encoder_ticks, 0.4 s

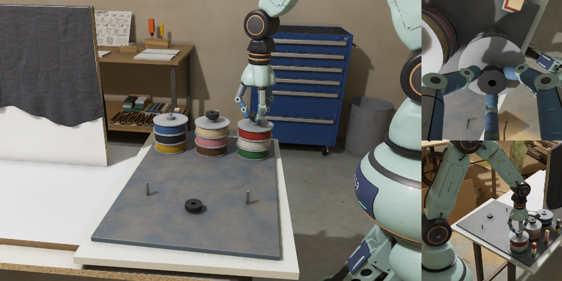R joints 26 17 122 4 35 167, 350 -177 189, 0 0 -100, -96 29 0, 34, tips 0 -25 147, 22 13 147, -21 12 147. Torso joints 301. Base. Camera 411 840 554, 6 -91 -41, -100 -7 2
2348,2241,3442,2099,2451,3946,34,0,-25,147,22,13,147,-21,12,147,301,0,0,2048

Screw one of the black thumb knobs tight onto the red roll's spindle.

2349,2242,3441,2101,2452,3953,42,0,-28,147,25,14,147,-24,14,147,301,0,0,2048
